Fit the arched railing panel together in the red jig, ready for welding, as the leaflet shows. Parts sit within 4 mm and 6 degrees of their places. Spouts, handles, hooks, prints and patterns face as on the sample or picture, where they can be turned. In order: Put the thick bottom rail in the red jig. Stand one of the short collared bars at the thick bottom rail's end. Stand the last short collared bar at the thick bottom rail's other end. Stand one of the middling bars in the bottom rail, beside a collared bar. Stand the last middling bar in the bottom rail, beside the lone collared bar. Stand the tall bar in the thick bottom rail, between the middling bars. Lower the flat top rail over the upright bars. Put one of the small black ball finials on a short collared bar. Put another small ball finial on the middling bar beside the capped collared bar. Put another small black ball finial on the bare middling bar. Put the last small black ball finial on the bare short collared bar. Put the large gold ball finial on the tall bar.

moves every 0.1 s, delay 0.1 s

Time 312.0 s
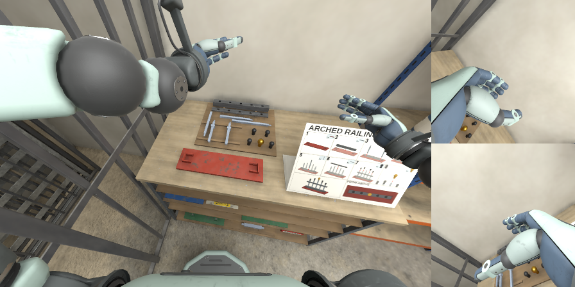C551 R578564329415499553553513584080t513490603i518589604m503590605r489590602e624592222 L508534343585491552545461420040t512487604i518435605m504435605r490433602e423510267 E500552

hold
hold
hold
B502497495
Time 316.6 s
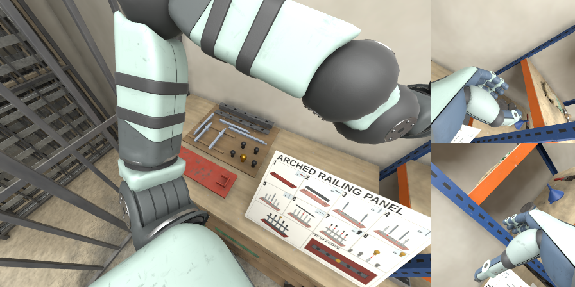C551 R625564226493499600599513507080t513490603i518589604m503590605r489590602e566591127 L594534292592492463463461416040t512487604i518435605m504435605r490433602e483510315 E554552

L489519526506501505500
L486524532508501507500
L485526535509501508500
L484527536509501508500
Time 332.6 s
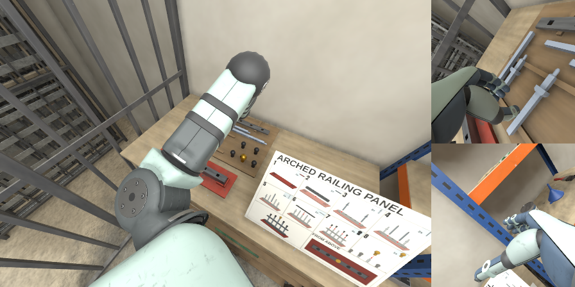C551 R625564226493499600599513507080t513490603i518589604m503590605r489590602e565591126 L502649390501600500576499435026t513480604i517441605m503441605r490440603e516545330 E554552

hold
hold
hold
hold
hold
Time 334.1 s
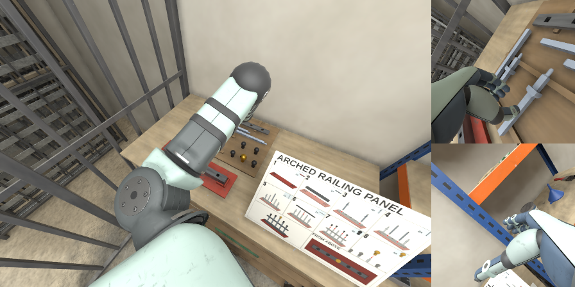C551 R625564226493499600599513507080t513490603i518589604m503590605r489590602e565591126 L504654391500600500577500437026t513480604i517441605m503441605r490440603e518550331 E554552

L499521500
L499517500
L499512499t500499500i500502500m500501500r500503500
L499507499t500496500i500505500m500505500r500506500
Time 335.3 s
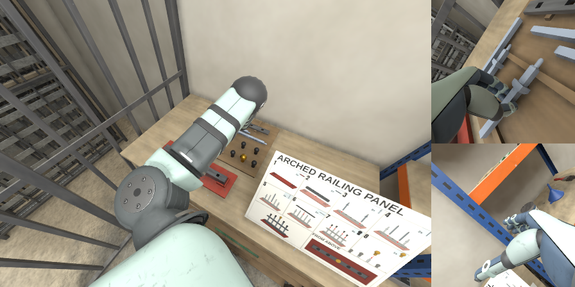C551 R625564226493499600599513507080t513490603i518589604m503590605r489590602e565592126 L504664391501600500577500437010t513474604i518452606m503452605r490454602e519559333 E554552

Lt500499500i500503499m500501500r500501500
Lt500493498i500507498m500501499r500502499
Lt501486496i500509497m500501498r500502499
Lt501483495i499509497m500503498
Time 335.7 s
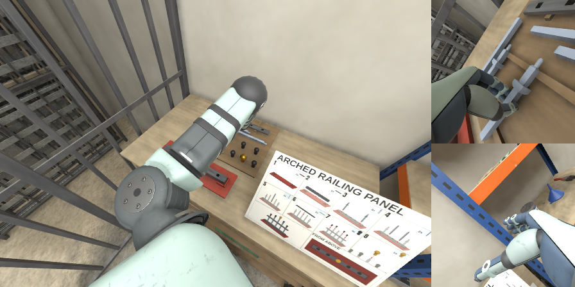C551 R625564226493499600599513507080t513490603i518589604m503590605r489590602e565592126 L504664391501600500577500437008t513474605i518453606m503454605r489456602e519559333 E554552

Li499509497
Lr501503499
Li500510496
hold
hold
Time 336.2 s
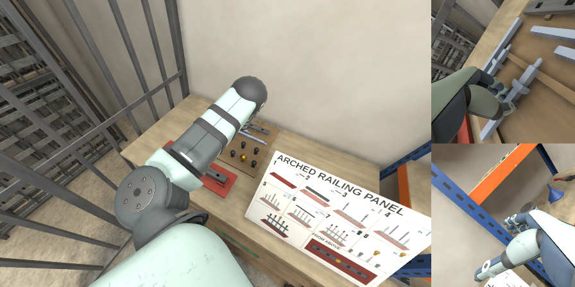C551 R625564226493499600599513507080t513490603i518589604m503590605r489590602e565591126 L504664391501600500577500437007t513474605i518453606m503454605r490457603e519559334 E554552

L499497500
L499493499
L499488499
L500484499501501499500
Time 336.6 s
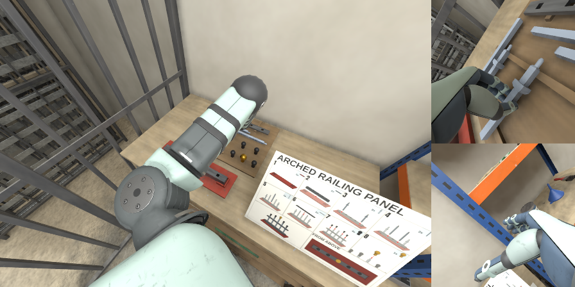C551 R625564226493499600599513507080t513490603i518589604m503590605r489590602e565591126 L504663391501600500577500437007t513474605i519453606m503454605r490457603e519557333 E554552

L501482498501503496500
L501482496502505493500
L502485495502508490500
L504488494503510487500
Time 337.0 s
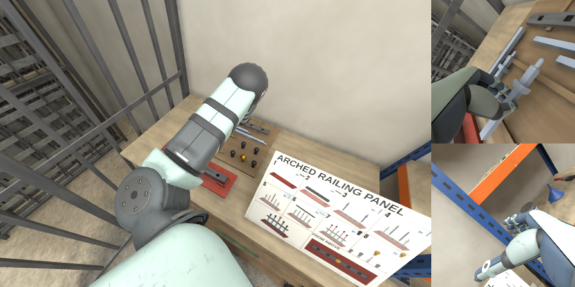C551 R625564226493499600599513507080t513490603i518589604m503590605r489590602e565592126 L505656390506600502575496433007t513474605i519453606m503454605r490457603e516549332 E554552

L506490492503510485500
L506491491503511485500
L506491491503511485500
L506491490503511485500
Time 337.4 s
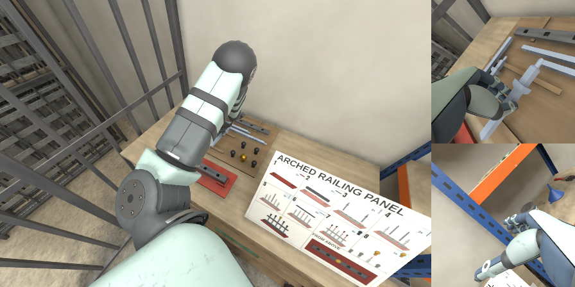C551 R625564226493499600599513507080t513490603i518589604m503590605r489590602e566592126 L508651387528596504561485422007t513474605i519453606m503454605r490457603e508539333 E554552

L506490489503511485500e477489505
L506490489503511485500
L506491489503511485500
L506491488503511485500
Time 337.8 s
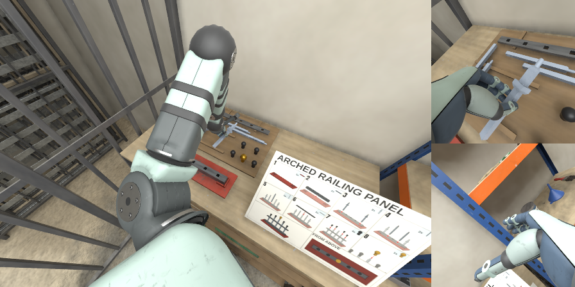C551 R625564226493499600599513507080t513490603i518589604m503590605r489590602e566591126 L512647383549587501542477412007t513474605i519453606m503454605r490457603e497534336 E554552

L506491487502511484500
L506491486502511484500
L506491486503511485500
L506491484503511485500t500485495m500502500r500504498
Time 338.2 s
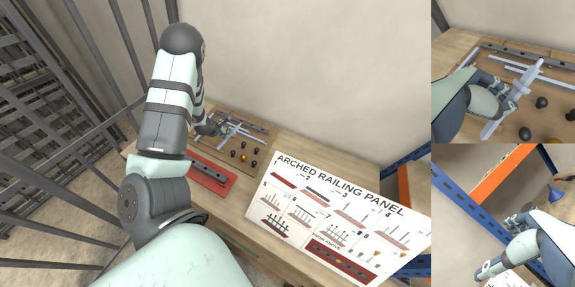C551 R625564226493499600599513507080t513490603i518589604m503590605r489590602e566591126 L516643377568573495521473406007t513474605i519453606m503454605r490457603e481536341 E554552

L505491483502511484500
L504491483502511484500
L504491482503511484500
L503492481503511484500
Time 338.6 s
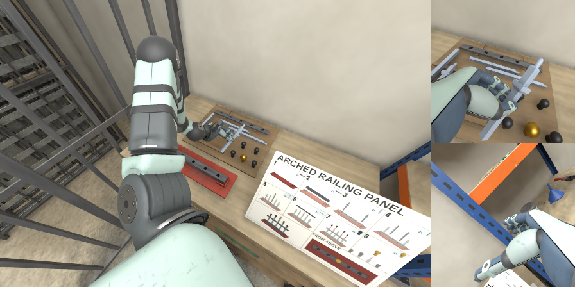C551 R625564226493499600599513507080t513490603i518589604m503590605r489590602e566591126 L519639370581556484499474403007t513474605i519453606m503454605r489457602e467543345 E554552

L501492480503511484500
L500492479503510484500
L497494477503510484500
L494495476503510484500
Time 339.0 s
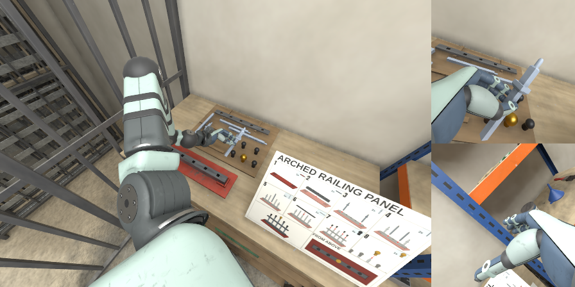C551 R625564226493499600599513507080t513490603i518589604m503590605r489590602e566591126 L520635360589536473478482404007t513474605i519453606m503454605r489457602e454555347 E554552

L490496475503510484500
L486498473504510484500
L481501472505510484500
L476502472505510485500
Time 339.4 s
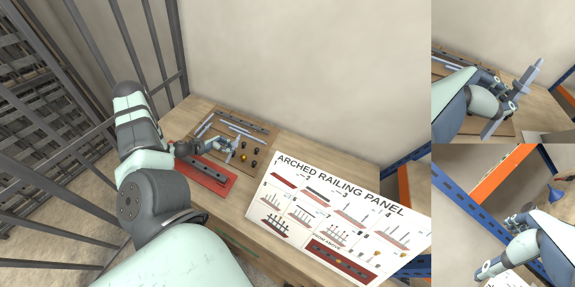C551 R625564226493499600599513507080t513490603i518589604m503590605r489590602e566591126 L516634349590516460461494408007t513474605i519453606m503454605r489457602e441570344 E554552

L474504474504509487500
L476505478504507490500
L482504484503505493500
L488502490502503495500
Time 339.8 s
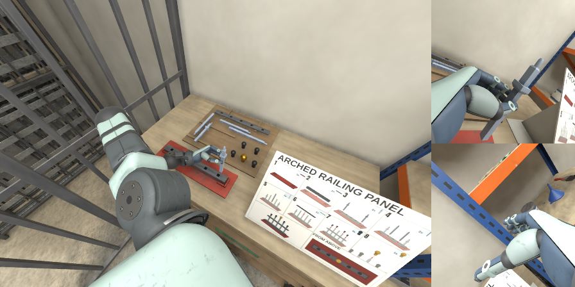C551 R625564226493499600599513507080t513490603i518589604m503590605r489590602e567591126 L505635338586502449449509414007t513474605i519454606m503455605r489457602e427583335 E554552

L493501495
hold
hold
L500499499
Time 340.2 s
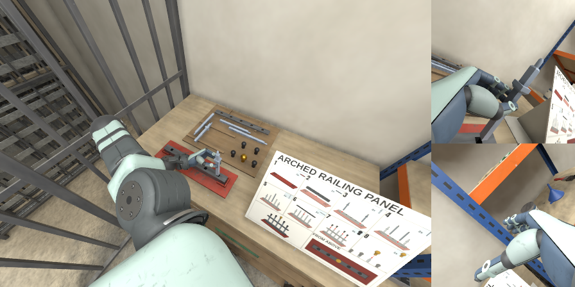C551 R625564226493499600599513507080t513490603i518589604m503590605r489590602e566591126 L502636335585499447448513416007t513474605i519454606m503455605r489457602e424586331 E554552

hold
L501501500
L501502500501501500500
L501502500
L501502501
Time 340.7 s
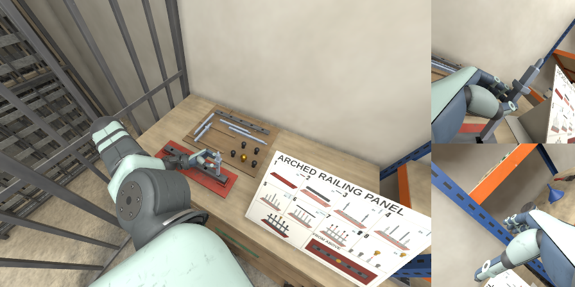C551 R625564226493499600599513507080t513490603i518589604m503590605r489590602e566591126 L502637335584499446447514416007t513474605i519454606m503455605r489457602e424587331 E554552

hold
L500500499
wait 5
L500499499
hold
hold
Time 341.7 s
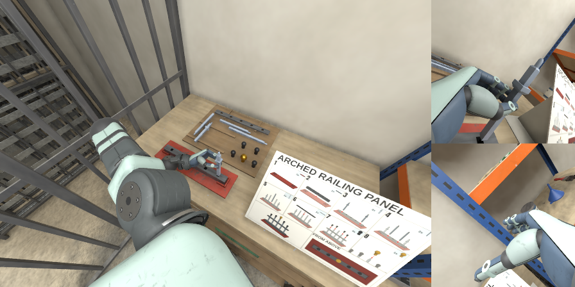C551 R625564226493499600599513507080t513490603i518589604m503590605r489590602e566591126 L503637336584500446447514416007t513474605i519454606m503455605r489457602e424588330 E554552

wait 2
L499500499
L499501499501499499500
L498502500t499484495m501502499r501505498
L498503500
L499504499
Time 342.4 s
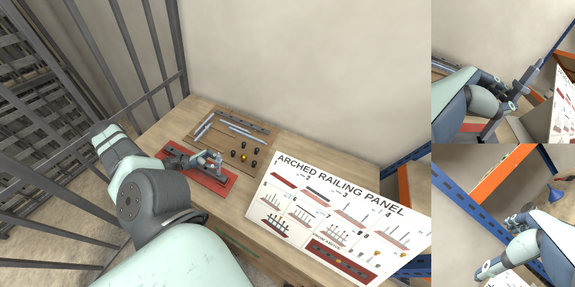C551 R625564226493499600599513507080t513490603i518589604m503590605r489590602e566591126 L502638336585499447448515416007t513474605i519454606m503455605r489457602e423589329 E554552

L500505499500500499500
L500505499
L499504499
L499504499
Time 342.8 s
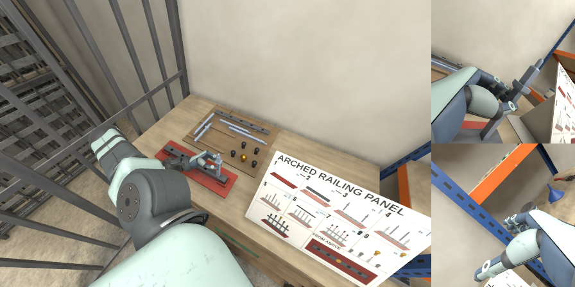C551 R625564226493499600599513507080t513490603i518589604m503590605r489590602e566591126 L502640336585498447448515416007t513474605i519454605m504455605r489458602e422592327 E554552

L500505500
L500505500
L499504499
L499504499
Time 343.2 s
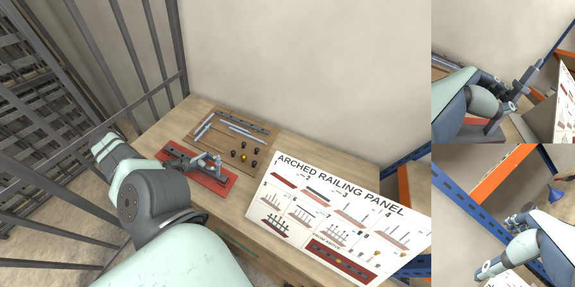C551 R625564226493499600599513507080t513490603i518589604m503590605r489590602e566591126 L502643336585499447448515416007t513474605i519454605m504455605r489458602e421595326 E554552

L500504499
L500504499
L499505500
L499505500
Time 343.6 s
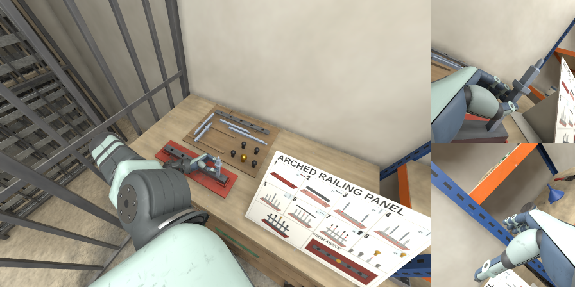C551 R625564226493499600599513507080t513490603i518589604m503590605r489590602e566591126 L502645336585499447448515416007t513474605i519454605m504455605r489458602e421597324 E554552

L500504499
L500503499
hold
L500499500500500500500
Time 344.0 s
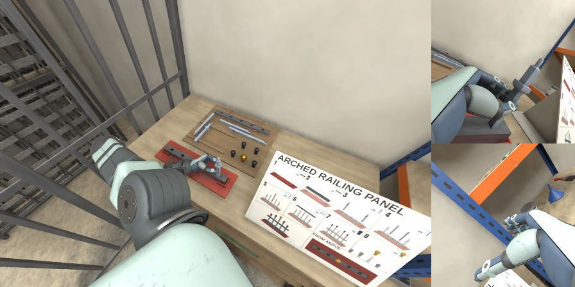C551 R625564226493499600599513507080t513490603i518589604m503590605r489590602e566591126 L502647336585498447448516416007t513474605i519454605m504455605r489458602e421599323 E554552

L499499500
L499500499
hold
hold
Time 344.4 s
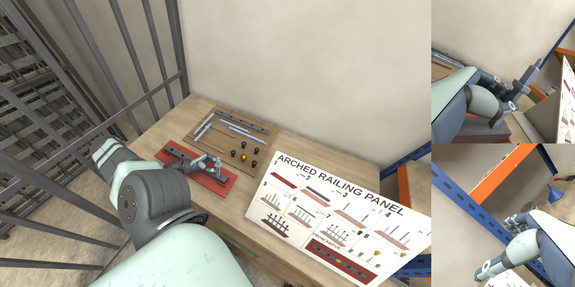C551 R625564226493499600599513507080t513490603i518589604m503590605r489590602e566591126 L502647336585498447448516416007t513474605i519454606m504455605r489458602e421599323 E554552

hold
Lt500485495m500501500
R500497499t500503501i500497501m500496500r500496500 Lt500493498i499505499r501502499
R500495499t500507501i500493501m500493500r500493500 L499499500t499500500i500499500m500500499r500499500
R500493499t500510501i500490501m500490500r500490500 Lt500501500m500499500
R500492499t500511500i500489500m500489500r500490500
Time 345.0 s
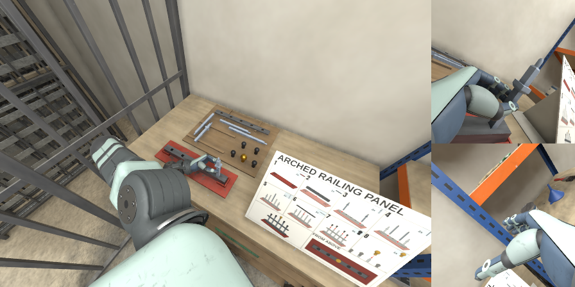C551 R625563226493499600599513507080t513492604i518586605m503586605r490586602e567591127 L502647336585498447448516416009t514475605i519453606m504454605r490457602e421599323 E554552

R499493500t500511500i500490500m500489500r500489500 L500499499t500501500i500499500m500498500r500499500
R498495500t500511500i500490500m500489500r500489500 Li500498500m500498500r500498500
R498497500t500511500i500489500m500489500r500489500 Lt500505500i500494500m500494500r500494500
Rt500512500i500489500m500488500r500489500 L499499500500500501500t500507499i500490499m500489500r500491500
